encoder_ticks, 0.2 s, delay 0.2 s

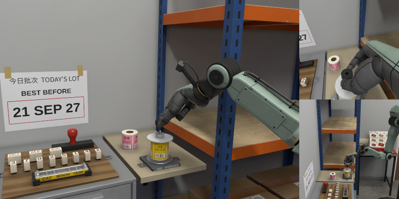R joints -43 3 117 -13 -71 67, 509 382 1021, 14 60 -79, 98 -22 0, 14, tips 20 34 149, 20 81 150, 9 54 76, -14 52 67. Torso joints 739. Base. Camera -319 548 1270, 97 -14 -21, -14 -99 2
1559,2087,3380,1895,1240,2814,14,20,34,149,20,81,150,9,54,76,-14,52,67,739,0,0,2048

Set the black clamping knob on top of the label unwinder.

1557,2080,3368,1892,1258,2820,1,22,46,146,22,70,147,8,54,76,-14,52,67,739,0,0,2048
